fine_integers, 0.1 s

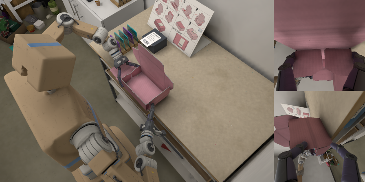R 354 -175 912, 67 68 -29, -36 -5 -93, 66, tips 0 -42 146, 0 40 147. L 417 89 867, 0 -74 -67, 100 0 1, 126, tips 0 91 135, 0 -71 147. Base. Camera 60 -624 1968, 25 48 -84, 79 -60 -11
35440,-17515,91202,-16523,9084,-3813,6560,0,-4230,14595,0,3990,14677,41694,8903,86725,17281,17183,-7624,12610,0,9095,13497,0,-7061,14669,0,0,0

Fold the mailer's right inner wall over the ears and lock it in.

36067,-17341,91239,-16489,7983,-5018,4768,0,-3330,14495,0,2790,14477,41740,8887,86671,17250,17170,-7565,12610,0,6774,14512,0,-2484,15068,5,-11,-2
